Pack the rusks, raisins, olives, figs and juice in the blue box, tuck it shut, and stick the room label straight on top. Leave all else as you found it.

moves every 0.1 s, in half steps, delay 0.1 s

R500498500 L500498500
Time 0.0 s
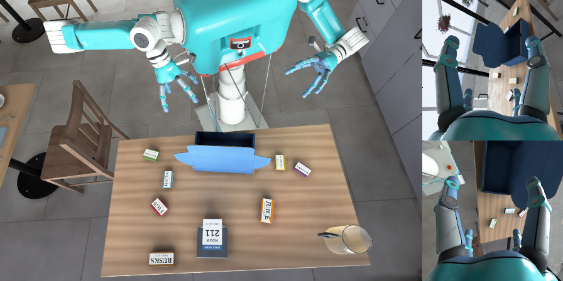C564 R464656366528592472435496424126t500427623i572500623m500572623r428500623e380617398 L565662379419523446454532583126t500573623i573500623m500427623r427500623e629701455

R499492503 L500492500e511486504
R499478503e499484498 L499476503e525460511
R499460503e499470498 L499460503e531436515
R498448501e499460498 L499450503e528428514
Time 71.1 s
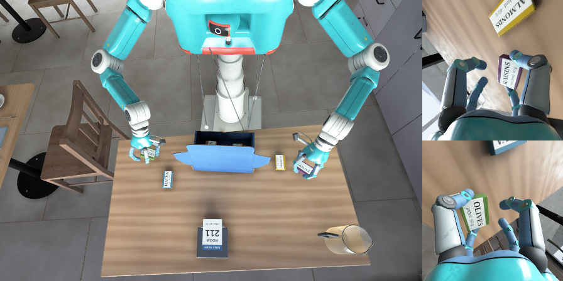C564 R416713334486589457413468462059t500451623i524500620m500524620r454500623e384669418 L567711313463582456483541590054t500545623i523500620m500478619r456500623e626666399

Rr521497497 Lt501487498r518507497
R498498501r521497497 Lt501487498r518507497
R502494504r521496497 Lt501487498r518507497
R514482518500496500500r521496497e492490501 Lt501487498r518507497
R533470531500488500500r521496497 Lt501487498r518507497
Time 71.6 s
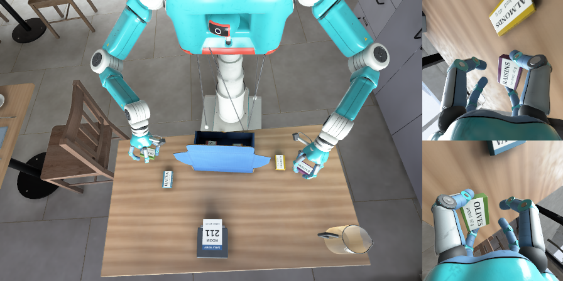C564 R417713335486589457413468462059t500451623i524500620m500524620r454500623e383668418 L567712313463582456483541590054t500545623i523500620m500478619r456500623e626666399

R554462537501476502500r521496497 Lt501487498r518507497
R566462541501468502500r521495497 Lt501487498r518507497
R572462534501464502500r521495497 Lt501487498r518507497
R570466526501464502500r521495497 Lt501487498r518507497
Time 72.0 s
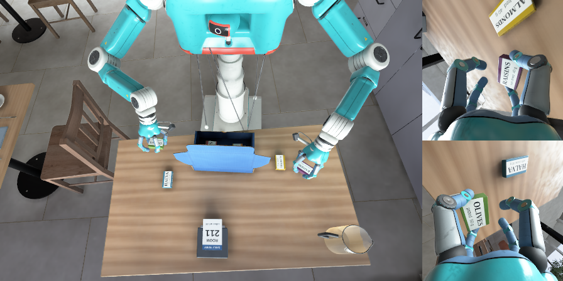C564 R429705342493589455422467446059t500451623i524500620m500524620r454500623e382666418 L567712313463582456483541590054t500545623i523500620m500478619r456500623e626666399

R570468519501464502500r520495497 Lt501487498r518507497
R568470516503466501500r520495497 Lt501487498r518507497
R567472512502466499500r520495497 Lt501487498r518507497
R566474510500464500500r520494497e518486472 Lt501487498r518507497
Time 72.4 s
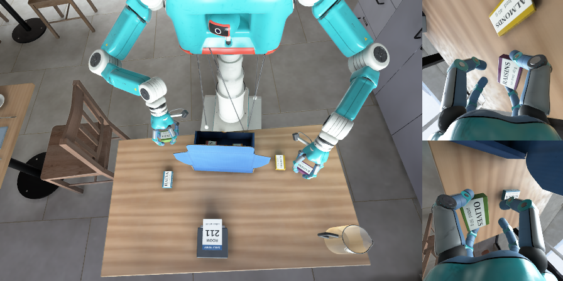C564 R445699346504590456440467427059t500451623i524500620m500524620r454500623e385665413 L567711313463582456483541590054t500545623i523500620m500478619r456500623e626666399

R564476507500464500500r520494497 Lt501487498r518507497
R563476505502464499500t501514499r520494497 Lt501487498r518507497
R563478503502464499500t501514499r519494497 Lt501487498r518507497
R563480503500464500500t501514499r519494497 Lt501487498r518507497
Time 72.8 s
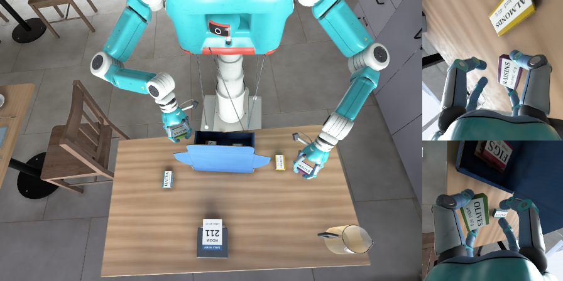C564 R459694347516590459461468414059t500451623i524500620m500524620r454500623e389662407 L567712313463582456483541590054t500545623i523500620m500478619r456500623e626666399

R562482501500466500500t501514499r519494497 Lt501487498r518507497
R561482499502466499500t501514499r519494497 Lt501487498r518507497
R563482498502464499500t501514499r519493498 Lt501487498r518507497
R562484497499464498500t501514499r518493498 Lt501487498r518507497
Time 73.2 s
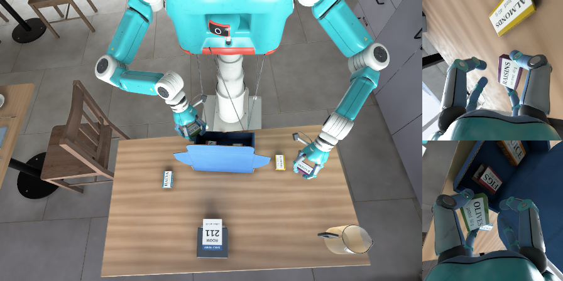C564 R473691347526590466486469406059t500451623i524500620m500524620r454500623e396660401 L567711313463582456483541590054t500545623i523500620m500478619r456500623e626666399

R563488494499464498500t501514499r518493498 Lt501487498r518507497
R563490494499464498500t501514499r519493497 Lt501487498r518507497
R565492493501466497500t501514499r519493497 Lt501487498r518507497
R566498490502466499500t501514499r518493497 Lt501487498r518507497
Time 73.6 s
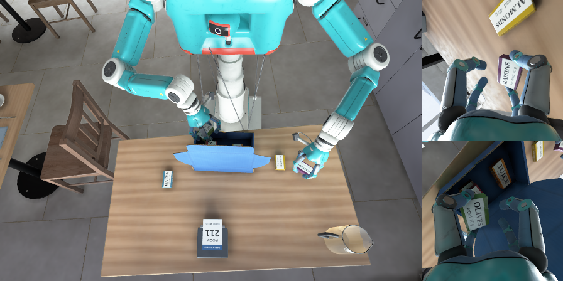C564 R487689345536590474511468406059t500452623i524500620m500524620r453500623e405659395 L567712313463582456483541590054t500545623i523500620m500478619r456500623e626666399

R567506488500464500500t501514499r518493498 Lt501487498r518507497
R563516485499464498500t501514499r518493498 Lt501487498r518507497
R554532485498466496500t501514499r518493498 Lt501487498r518507497
R544552485499466498500t501514499r519493497 Lt501487498r518507497
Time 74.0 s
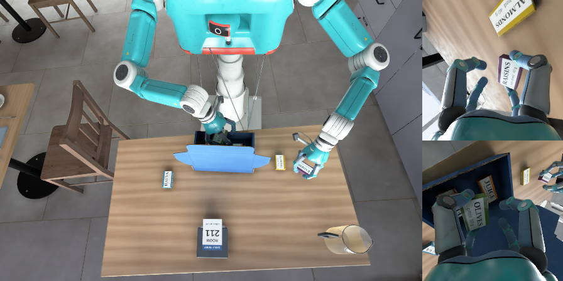C564 R501692342542590485536469412059t500452623i524500620m500524620r453500623e417657390 L567712313463582456483541590054t500545623i523500620m500478619r456500623e626666399

R523570488499464498500t501514499r519493497 Lt501487498r518507497
R505580491497468499500t501514499r519493497 Lt501487498r518507497
R495582498497480499500t501514499r519493497 Lt501487498r518507497
R492576501t501514499r519493497 Lt501487498r518507497
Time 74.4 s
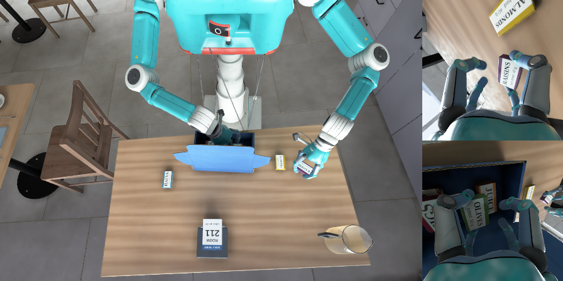C564 R505708340545589495555468423059t500452623i524500620m500524620r453500623e426662390 L567712313463582456483541590054t500545623i523500620m500478619r456500623e626666399

R492560501500498500500t501514499r519493497 Lt501487498r518507497
R494542501t501510499r513497499 Lt501487498r518507497
R498520501t500503500r504499500 Lt501487498r518507497
R501504502t500499500i501500500m500501500r499500500 Lt501487498r518507497
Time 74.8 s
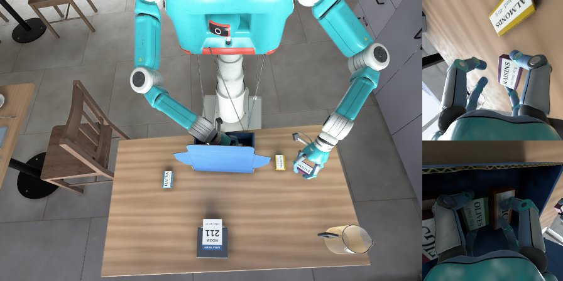C564 R504720340546589496557468424059t500452623i524500620m500524620r452500623e427668393 L567711313463582456483541590054t500545623i523500620m500478619r456500623e626666399

Rt500498500i503500500m500503500r498500500 Lt501487498r518507497
Rt500497500i504500501m500504501r498500500 Lt501487498r518507497
Rt500496500i507500501m500507501r496500500 Lt501487498r518507497
Rt500488500i526500502m500526502r488500500 Lt501487498r518507497
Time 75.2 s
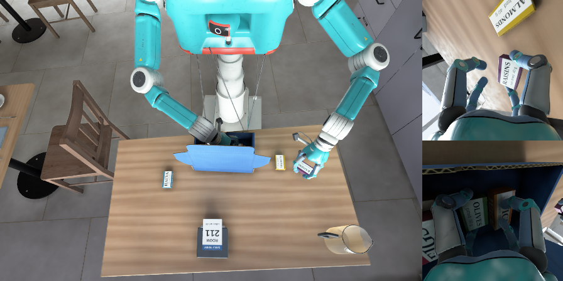C564 R504720340545589496557468424064t500449623i527500620m500527620r450500623e428668393 L567711313463582456483541590054t500545623i523500620m500478619r456500623e626666399

Rt500486499i527500502m500526502r486500499 Lt501487498r518507497
Rt500486499i520500501r486500499 Lt501487498r518507497
Rt500488498i509500500m500509500r487500498 Lt501487498r518507497
R495506502 Lt501487498r518507497
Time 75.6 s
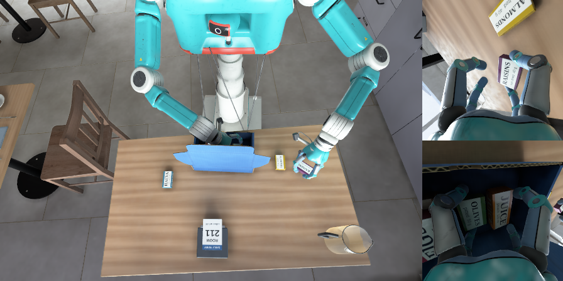C564 R504720340545589496557468424097t500441623i552500623m500552623r443500623e428668392 L567711313463582456483541590054t500545623i523500620m500478619r456500623e626666399

Rt500492498r490500498 Lt501487498r518507497
Rt500493498m500501500 Lt501487498r518507497
Lt501487498r518507497
R495508502500500500500t500505500i499500500m500499500r500500501 Lt501487498r518507497
Rt500512501i493500500m500493500r508500501 Lt501487498r518507497
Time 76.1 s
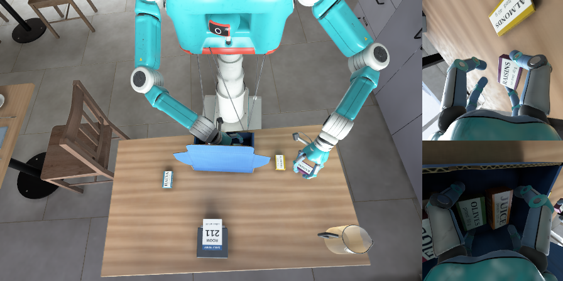C564 R504720340545589496557468424104t500436622i554500623m500554623r440500623e428668392 L567711313463582456483541590054t500545623i523500620m500478619r456500623e626666399

Rt500517501i486500500m500486500r516500501 Lt501487498r518507497
R497506503t500516501i483500500m500483500r520500501 Lt501487498r518507497
Ri491500500m500491500r515500500 Lt501487498r518507497
Rt500494500i512500500m500513500r495500499 Lt501487498r518507497
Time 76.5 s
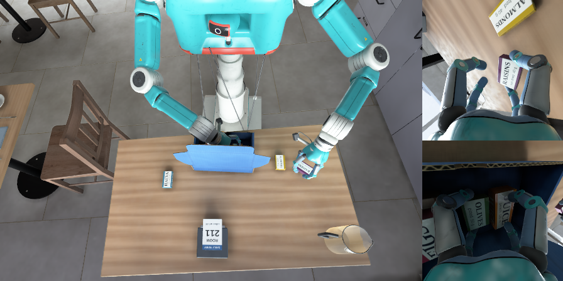C564 R504720340545589495557467425075t500451623i540500623m500540623r451500624e427668393 L567712313463582456483541590054t500545623i523500620m500478619r456500623e626666399

Rt500492499m500516500r493500499 Lt501487498r518507497
Rt500491499i513500500m500513500r493500499 Lt501487498r518507497
Rt500492500r494500500 Lt501487498r518507497
Rt500493500r494500500 Lt501487498r518507497
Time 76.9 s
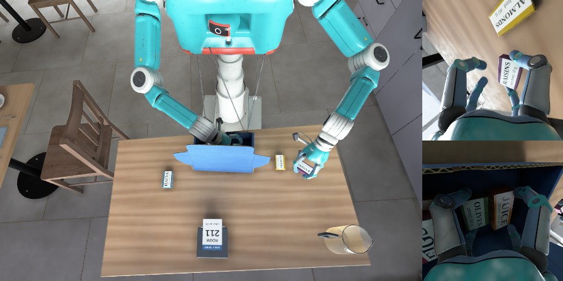C564 R504720340545589496557468425093t500447623i553500623m500553623r448500623e428668393 L567711313463582456483541590054t500545623i523500620m500478619r456500623e626666399

R496498502r494500500 L497496503t501487498r518507497
R490476502 L482486513500496500500t501487498r518507497
R481448502r495500499e472476491 L463476525503492501500t501487498r518507497
R464420503499504498500t500502500r500500499 L439468540503486503500t501487498r518507497
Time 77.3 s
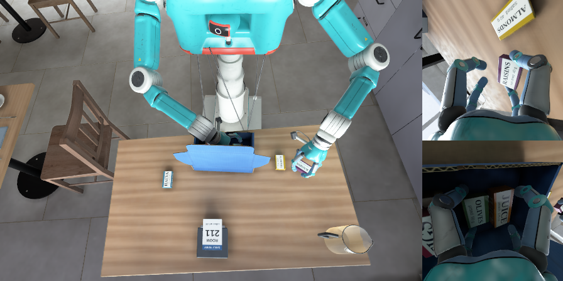C564 R503717340545589496557468424099t500441623i554500623m500554623r443500623e427667392 L565710315464582456481540590054t500545623i523500620m500478619r456500623e626666399

R445412509500510496500t500504500r503500500 L422464550503478503500t501487498r518507497
R427418517499518494500 L412466552503472503500t501487498r518507497
R417430526500524491500t500502500 L409466551503468501500t501487498r518507497e453518473
R413440536500528491500 L407468548502466499500t501487498r518507497
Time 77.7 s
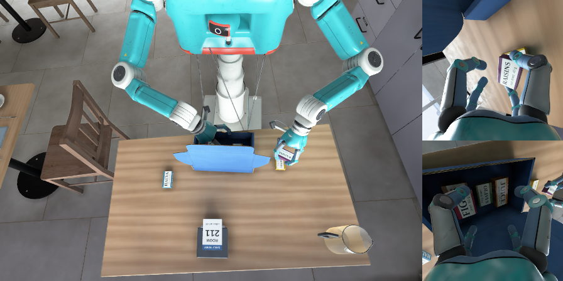C564 R490700342547588491548466419096t500445623i554500623m500554623r444500623e412662393 L548703325470583452465537586054t500545623i523500620m500478619r456500623e622668397

R412448543499532492500 L405468542501464497500t501487498r518507497
R412456552499534492500 L400474536499464498500t501487498r518507497
R414462558497534493500 L398480526497466497500t501487498r518507497
R416466561498534495500 L399498510496468495500t501487498r518507497e381510463
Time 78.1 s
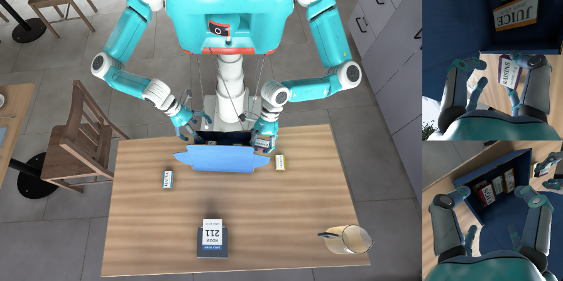C564 R471690352549584478524462411096t500445623i554500623m500554623r445500623e391661405 L527698334484583447444537574054t500545623i523500620m500478619r456500623e604673389

R420470562498532496500 L404520497496472495500t501487498r518507497e386504474
R430472555497526499500 L429542488497484497500t501487498r518507497
R441474546497518499500 L458554484t501487498r518507497
R460480533499510498500 L483554490t501487498r518507497
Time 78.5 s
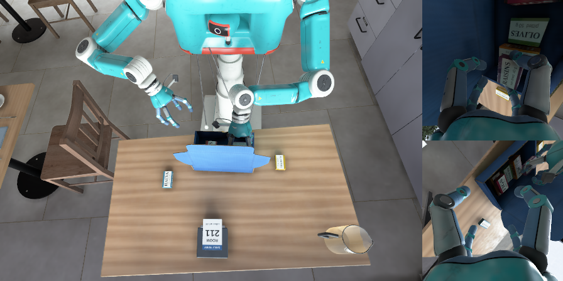C564 R454683364545582465503460409096t500445623i554500623m500554623r445500623e374658422 L509704333495582443434540563054t500545623i523500620m500478619r456500623e581675384

R472486521 L494540496t501490499r514505498
R487490510 L497520499t500497500r505502500
R497494503500500500500 L500504500t500501500i501500500m500499500r499500500
R500498500 Lt500502500i502500500m500498500r499500500
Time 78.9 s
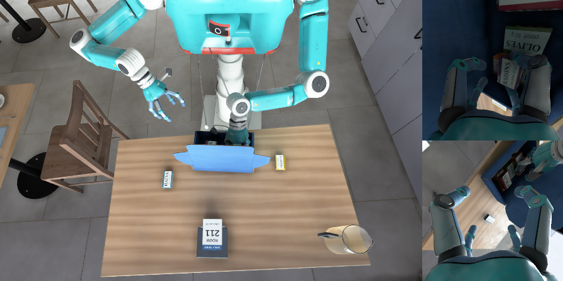C564 R449681367545582464500459409096t500445623i554500623m500554623r445500623e369654429 L507711332495582443434540564054t500546623i523500620m500478619r455500623e578678386

Lt500503500i504500500m500496500r498500500
Lt500504500i505500501m500495501r497500500
Lt500511500i521500503m500479503r490500500
Li523500503m500476503r490500500
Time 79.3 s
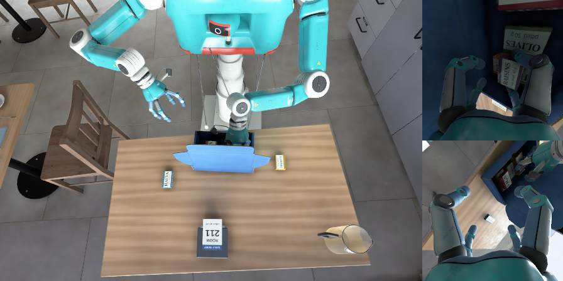C564 R449681367545582464500460409096t500445623i554500623m500554623r445500623e369654429 L507711332495582443434540564063t500550623i527500620m500473620r451500623e579678386

Lt500504500i519500502m500480502r496500500
Lt500497500i511500501r503500500
Lt500494500i505500500m500495500
Li503500500m500497500
